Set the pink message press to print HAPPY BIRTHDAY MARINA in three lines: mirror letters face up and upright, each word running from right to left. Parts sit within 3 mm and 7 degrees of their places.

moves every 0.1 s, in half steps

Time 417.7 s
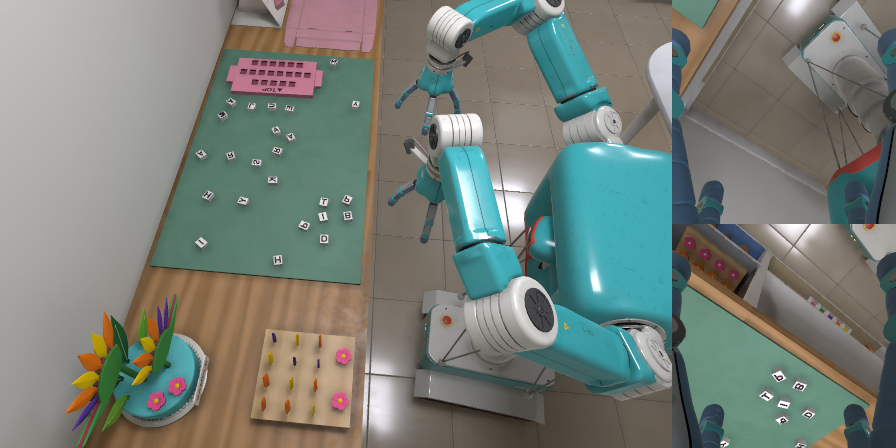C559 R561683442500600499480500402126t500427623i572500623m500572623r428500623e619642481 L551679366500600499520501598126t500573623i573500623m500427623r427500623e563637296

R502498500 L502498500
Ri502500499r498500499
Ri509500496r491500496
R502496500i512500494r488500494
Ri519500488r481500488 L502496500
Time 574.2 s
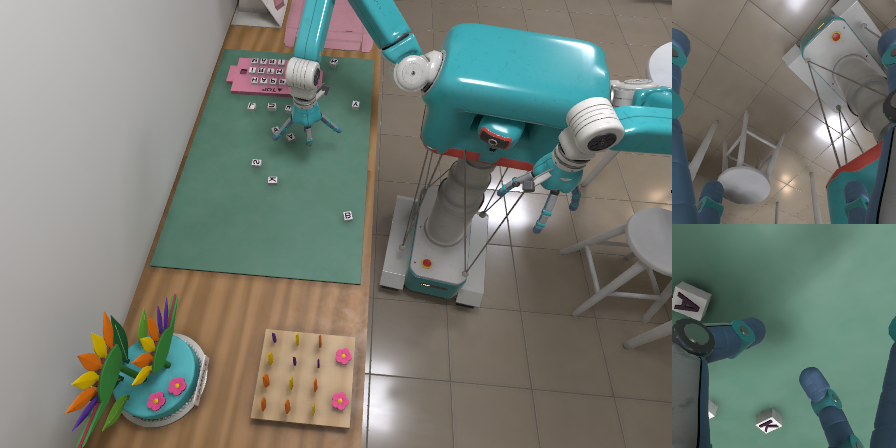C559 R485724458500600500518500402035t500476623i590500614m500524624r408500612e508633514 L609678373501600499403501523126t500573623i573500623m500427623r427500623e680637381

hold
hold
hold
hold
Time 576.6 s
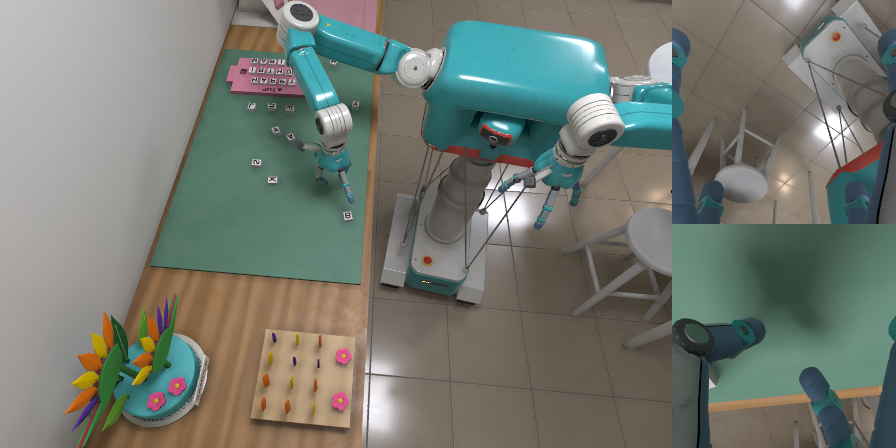C559 R502729423500600500585500552035t500476623i590500614m500524624r408500612e479664488 L610679374501600500403501523126t500573623i573500623m500427623r427500623e681637384

R529504446498412500500
R529504446498412500500
R526502445499414502500e498544429
R525500449499418502500
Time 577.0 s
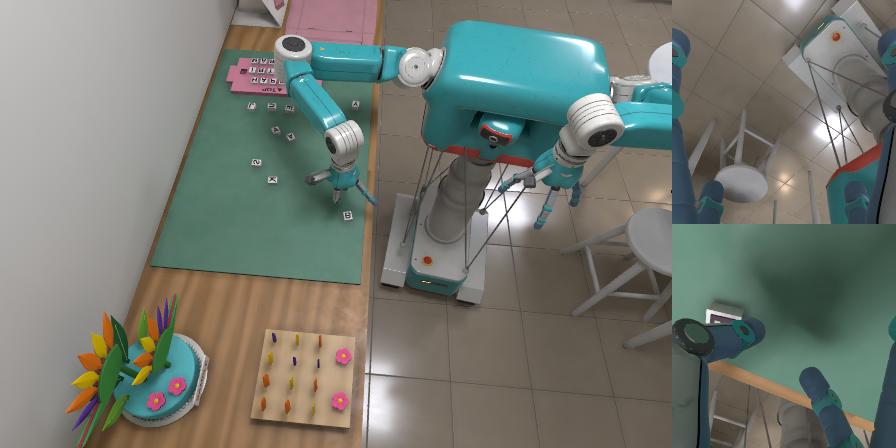C559 R509730409500600500528500596035t500476623i590500614m500524624r408500612e477676473 L610679374501600500403501523126t500573623i573500623m500427623r427500623e681637384

R524498455500428500500
R517502467500446500500
R511504479498462500500
R506504490498480500500
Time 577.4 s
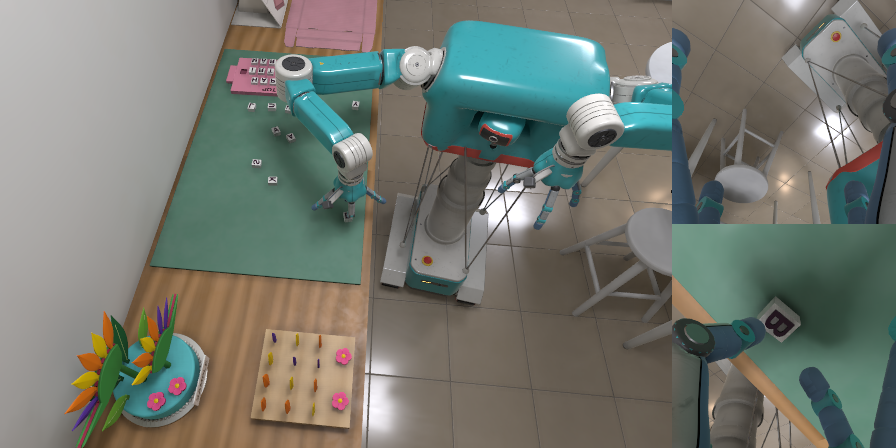C559 R513731401500600500486500599035t500476623i590500614m500524624r408500612e478682464 L610679374501600500403501523126t500573623i573500623m500427623r427500623e681637384

hold
R502498501500500500500
R502496501
hold
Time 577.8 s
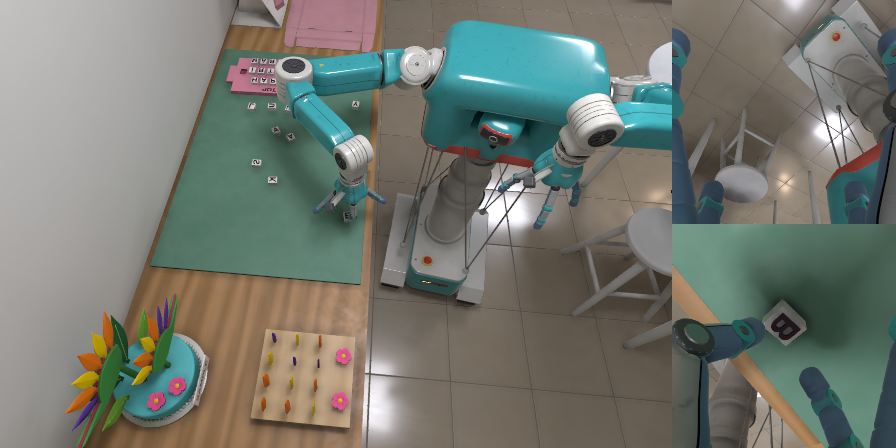C559 R513732401500600500483500599035t500476623i590500614m500524624r408500612e478682463 L610679374501600500403501523126t500573623i573500623m500427623r427500623e680637384

hold
hold
hold
hold
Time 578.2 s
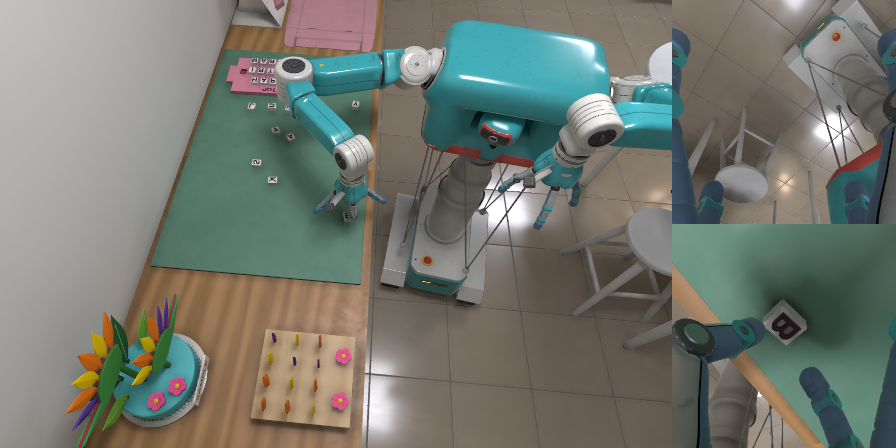C559 R513731401500600500484500599035t500476623i590500614m500524624r408500612e478682463 L610679374501600500403501523126t500573623i573500623m500427623r427500623e680637384

hold
R498514500
R495532497
R495538497
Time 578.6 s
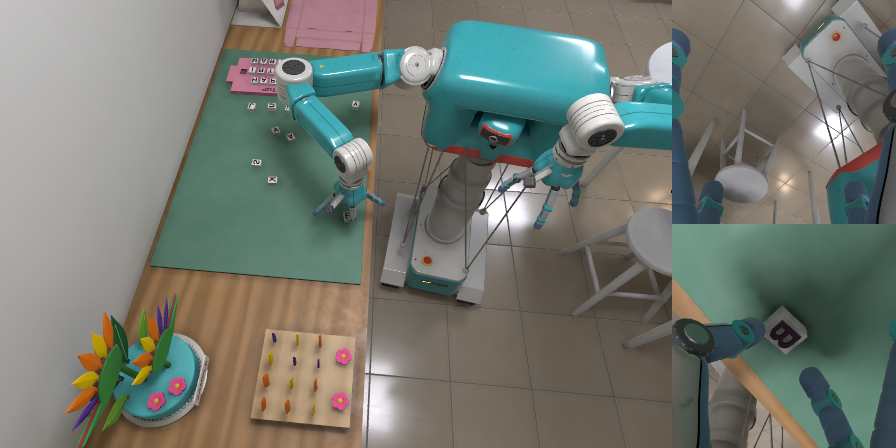C559 R512735400500600500484500599035t500476623i590500614m500524624r408500612e478684463 L610679374501600500403501523126t500573623i573500623m500427623r427500623e680637384

R498532499t500505500i506500495m500495500
R500518502t500511500m500494500
Rt500505500m500494500
Rt500506500i503500497m500494500
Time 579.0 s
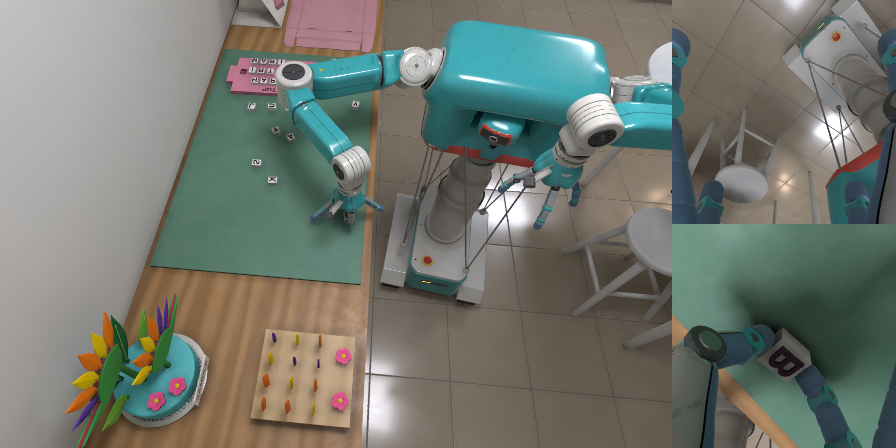C559 R512740400500600500484500599023t500483624i595500610m500519624r408500612e478686463 L610679374501600500403501523126t500573623i573500623m500427623r427500623e680637384

Rt500503499m500496498
Rt500504498i499500501m500496497r498500498
Rt500503498i499500501r499500499
Rm500496498
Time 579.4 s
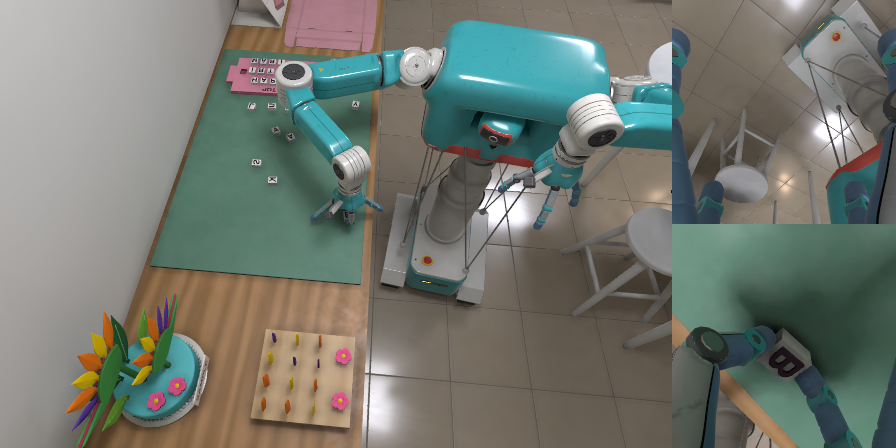C559 R512740400500600500484500599022t500484623i593500611m500519623r409500613e478686463 L610679374501600500403501523126t500573623i573500623m500427623r427500623e680637384

Ri499500500
hold
hold
R500480500i497500502r498500499
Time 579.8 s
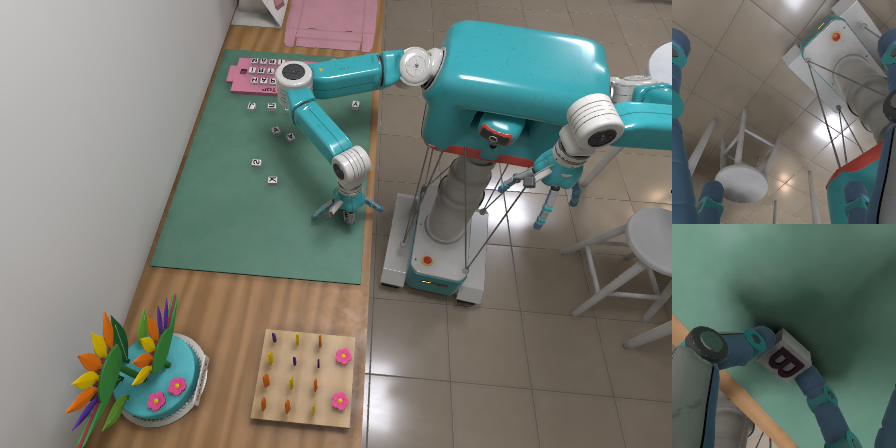C559 R512740400500600500484500599022t500484623i592500612m500519623r410500613e478686463 L610679374501600500403501523126t500573623i573500623m500427623r427500623e680637384

R499460504
R490452519500502500500i499500501
R478458540i499500501
R462474566500502500500
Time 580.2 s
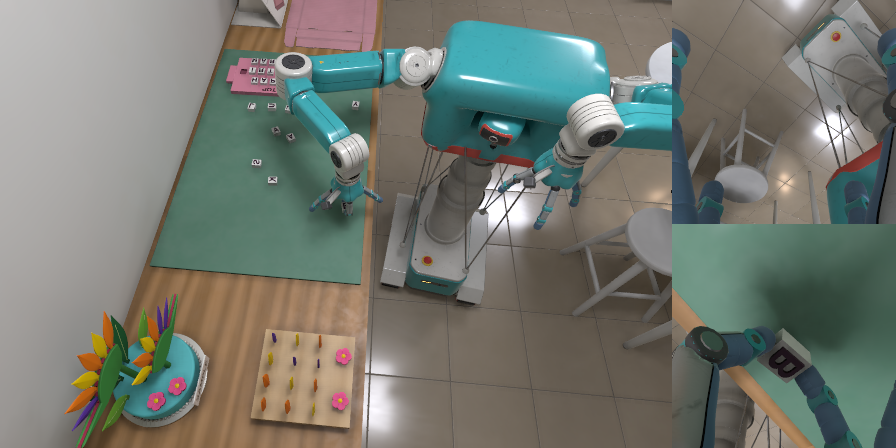C559 R510731404500600500484500599022t500484623i590500613m500519623r408500612e477680468 L610679374501600500403501523126t500573623i573500623m500427623r427500623e680637384

R447490588500504500500r501500501
R439498600500506500500
R437498607500506500500
R437498607500504498500r500500499e559382605 L502498501
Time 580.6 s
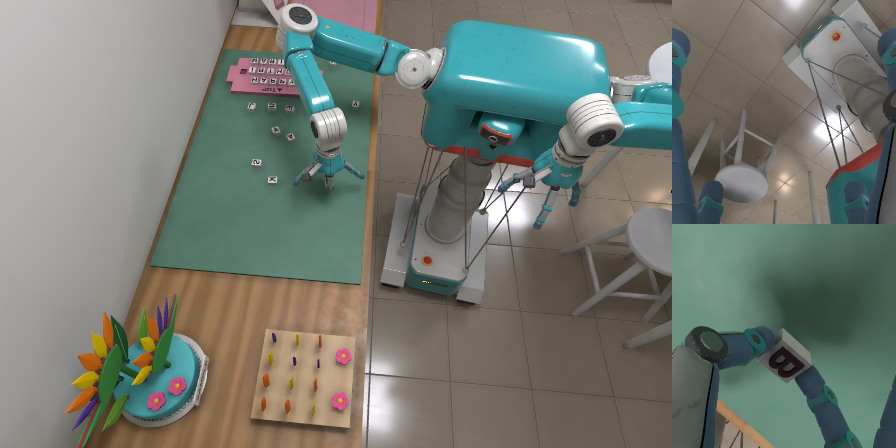C559 R498731424500600500488500599022t500484623i589500614m500519623r409500613e481661493 L610679374501600500403501523126t500573623i573500623m500427623r427500623e680637384

R435498608500504500500e570396588
R435498608500506500500e571418574
R435498608500506500500
R435496608500504500500
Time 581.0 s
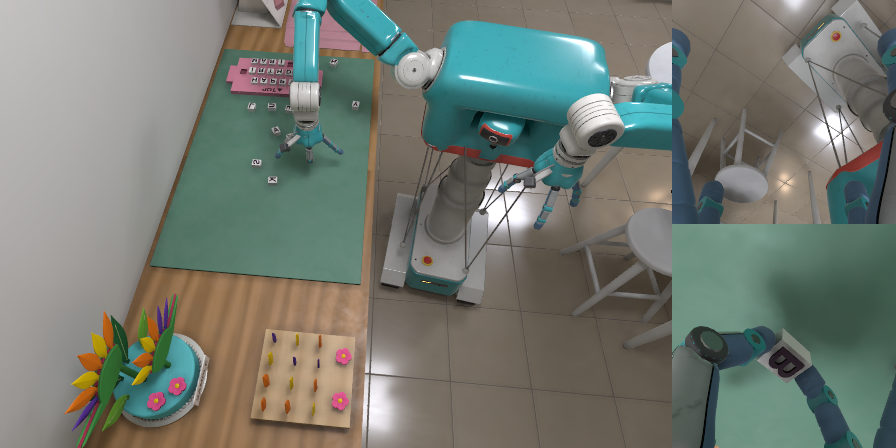C559 R484731447500600500491500600022t500484623i589500614m500519623r412500615e496642509 L610679374501600500403501523126t500573623i573500623m500427623r427500623e681637384

R435498608500504500500
R435498608500504502500
R435500608502504501500
R437498607502504500500e525502535
